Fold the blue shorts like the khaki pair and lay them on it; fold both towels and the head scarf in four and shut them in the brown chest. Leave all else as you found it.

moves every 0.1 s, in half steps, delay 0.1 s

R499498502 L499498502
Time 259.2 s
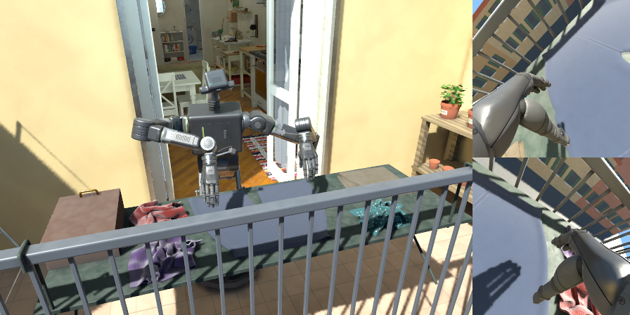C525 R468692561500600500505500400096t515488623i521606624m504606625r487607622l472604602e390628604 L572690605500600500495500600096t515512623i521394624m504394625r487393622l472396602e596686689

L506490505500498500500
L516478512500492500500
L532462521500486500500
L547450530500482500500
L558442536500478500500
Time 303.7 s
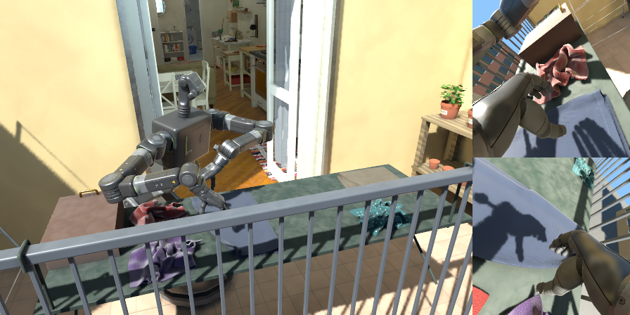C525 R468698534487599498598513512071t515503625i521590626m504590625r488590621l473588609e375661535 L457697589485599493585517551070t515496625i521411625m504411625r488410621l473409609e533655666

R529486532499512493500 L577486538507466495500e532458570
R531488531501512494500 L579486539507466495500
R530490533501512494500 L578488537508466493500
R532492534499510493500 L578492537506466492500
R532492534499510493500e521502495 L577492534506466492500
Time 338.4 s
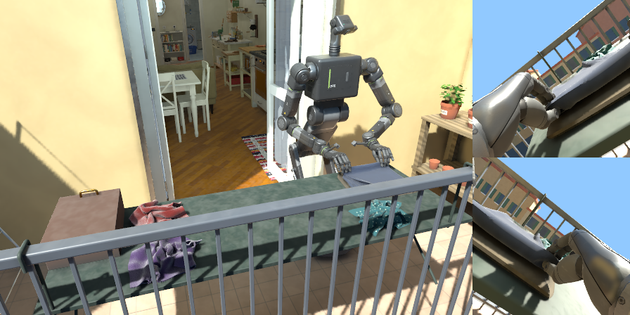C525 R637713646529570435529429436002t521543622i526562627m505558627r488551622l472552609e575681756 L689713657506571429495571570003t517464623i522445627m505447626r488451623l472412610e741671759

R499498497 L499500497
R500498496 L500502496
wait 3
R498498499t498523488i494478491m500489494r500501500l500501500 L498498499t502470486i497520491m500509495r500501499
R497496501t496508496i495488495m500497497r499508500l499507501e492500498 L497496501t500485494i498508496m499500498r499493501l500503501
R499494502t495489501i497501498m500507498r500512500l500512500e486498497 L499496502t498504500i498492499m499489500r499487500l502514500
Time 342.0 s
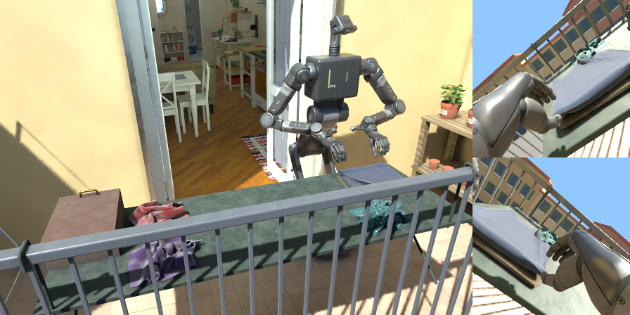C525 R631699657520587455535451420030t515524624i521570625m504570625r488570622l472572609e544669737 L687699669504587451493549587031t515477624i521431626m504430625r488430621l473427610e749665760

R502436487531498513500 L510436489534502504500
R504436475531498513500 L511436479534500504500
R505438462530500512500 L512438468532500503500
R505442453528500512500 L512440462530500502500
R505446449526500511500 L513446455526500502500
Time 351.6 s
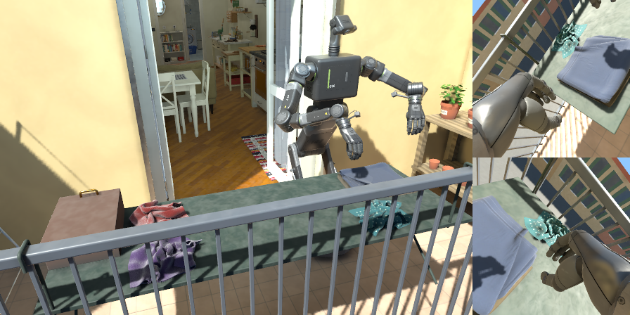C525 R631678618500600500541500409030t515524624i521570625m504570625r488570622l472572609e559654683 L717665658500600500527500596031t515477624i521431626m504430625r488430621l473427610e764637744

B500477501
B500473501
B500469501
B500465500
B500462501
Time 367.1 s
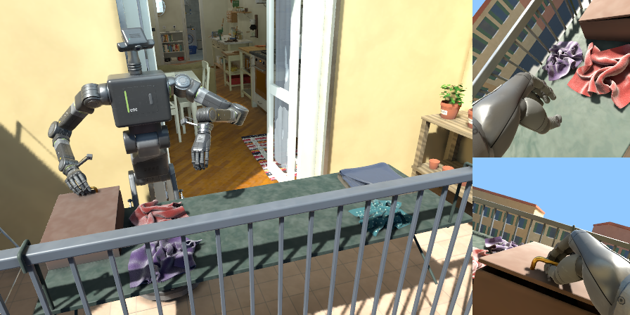C525 R327683576560565453517432428000t516542623i523554625m504547623r488547621l473549610e254650678 L451665584500600500524500597031t515477624i521431626m504430625r488430621l473427610e496637673

R504448491515498505500
R507446490516498504500
R507446490516500504500
R508446488515498505500
R507448486515498505500
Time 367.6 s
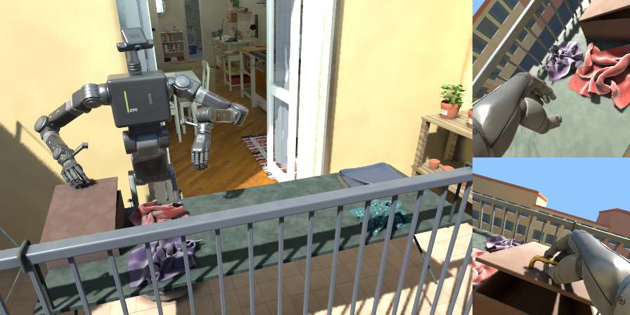C525 R328672573557573463519444419000t517542623i526552625m504546622r488547621l473549610e245638668 L451665584500600500524500597031t515477624i521431626m504430625r488430621l473427610e496637673

R508448484514498503500
R509450482514500503500t502521490i493482492
R509450482515500505500
R508450479515498505500
R508456479513498504500
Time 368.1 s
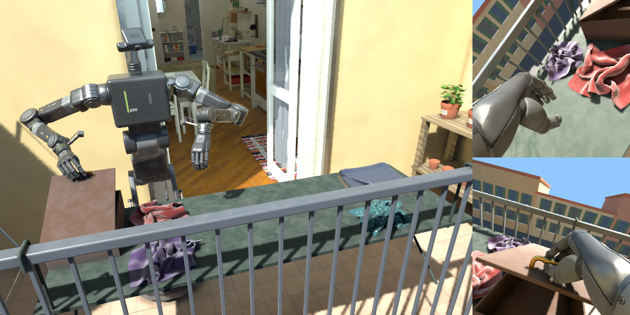C525 R329661569555579473521456413000t516542623i522553626m504546622r488547621l473549610e240622653 L451665584500600500524500597031t515477624i521431626m504430625r488430621l473427610e496637673

R506466483512500504500
R504478488508500502500
R502488496
R502494501
hold
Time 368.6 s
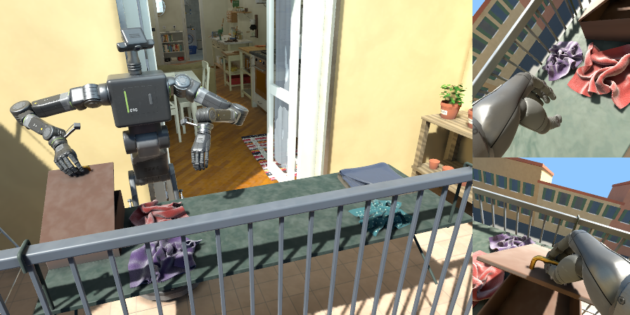C525 R330655566554582479522463410000t516543622i521553626m504546622r488547621l473549610e239615648 L451665584500600500524500597031t515477624i521431626m504430625r488430621l473427610e496637673

hold
R502486496502500501500
R504476488505500503500
R506462479512498504500t504519492i498480491e504470466
R509454473516498504500e506464456
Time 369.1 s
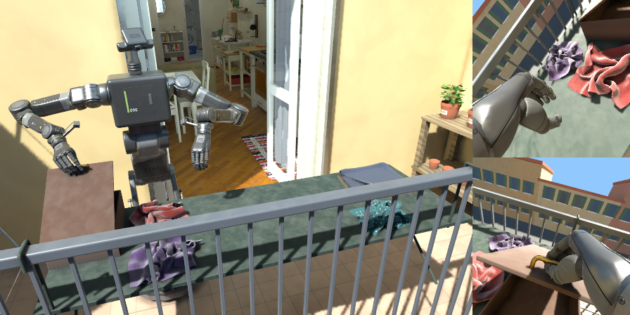C525 R331652564552583482522466409000t516543622i521553626m504546622r488547621l473549610e239612644 L451665584500600500524500597031t515477624i521431626m504430625r488430621l473427610e496637673

R509450469518500504500e509460451
R510452467518500504500
R511452465518500504500
R510450462518500504500
R511452461517500506500
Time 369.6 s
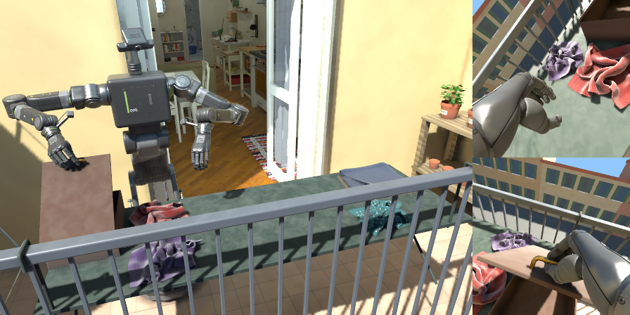C525 R333641555549587496523482404000t516543623i520553626m504546622r488547621l473549610e243600631 L451665584500600500524500597031t515477624i521431626m504430625r488430621l473427610e496637673

R511454461515500505500
R512456459518500504500
R512458459518500504500
R512458457518500504500
R512460457516500504500
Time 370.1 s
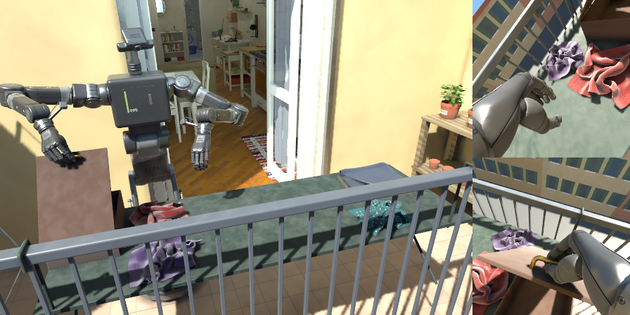C525 R335632545546588510524498403000t516543623i520553626m504546622r488547621l473549610e251584619 L451665584500600500524500597031t515477624i521431626m504430625r488430621l473427610e496637673

R512462457516500504500
R512464457516500504500t503519492i499479490m501498499
R512468463513500504500
R509474473510500503500
hold
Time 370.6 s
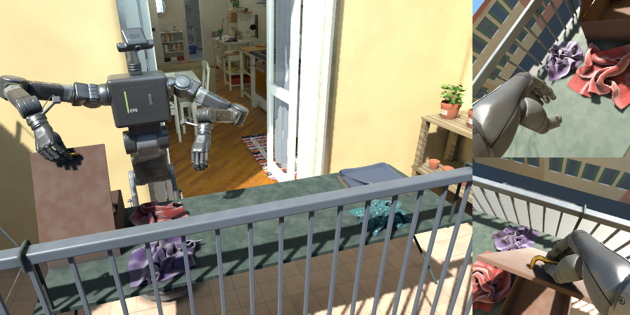C525 R338626535543588521524512404000t516543623i522553626m505546622r488547621l473549610e261576609 L451665584500600500524500597031t515477624i521431626m504430625r488430621l473427610e496637673

R501488498
hold
hold
hold
R499492502500500500500
R500492500
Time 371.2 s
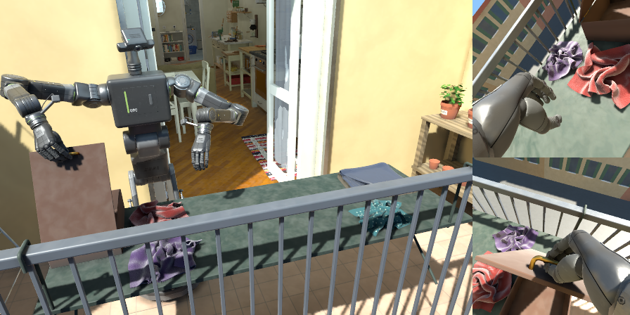C525 R338625534543588522524512404000t516543623i522553626m505546622r488547621l473549610e262575609 L451665584500600500524500597031t515477624i521431626m504430625r488430621l473427610e496637673

R503494495
R504494488503498499500i497478489
R505492480506498501500
R506490474510500503500
R508488470510500503500
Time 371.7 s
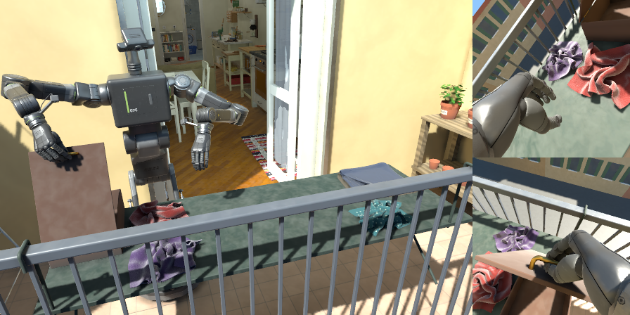C525 R339624531542587524524515404000t516543623i521552626m505546622r488547621l473549610e267574605 L451665584500600500524500597031t515477624i521431626m504430625r488430621l473427610e496637673

R508488470510500503500
R507488472510500503500
R505488476508500502500
R504492482506500501500
R504494488
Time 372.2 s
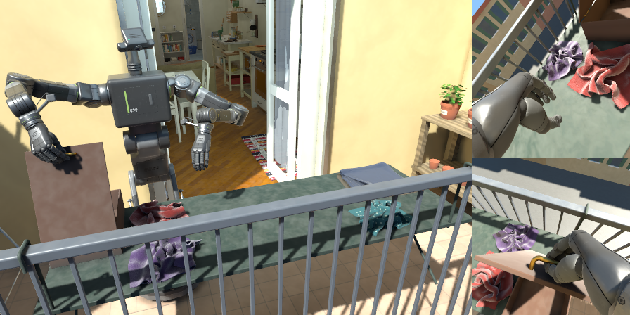C525 R341622524541586532524524406000t516543623i521552625m505546622r488547621l473549610e275573599 L451665584500600500524500597031t515477624i521431626m504430625r488430621l473427610e496637673

R502496496502500501500
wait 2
R499496502
R498496504
R499496506 B502500500
R498496508 B503499500
